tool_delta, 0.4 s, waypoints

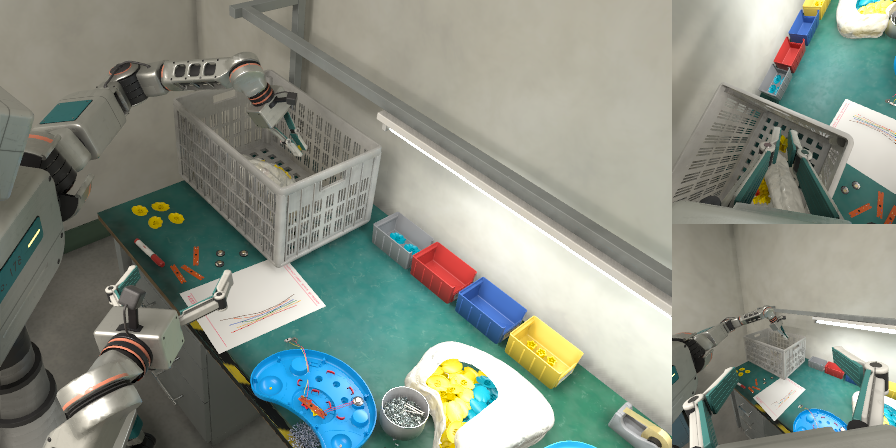R -174 736 713, 20 13 97, 97 -20 -17, 144. L -10 978 1443, 53 84 8, -51 39 -77, 12. Camera 1346, 6 65 76, 100 -9 0

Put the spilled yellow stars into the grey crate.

R500500500500500500501 L330439492497490534498
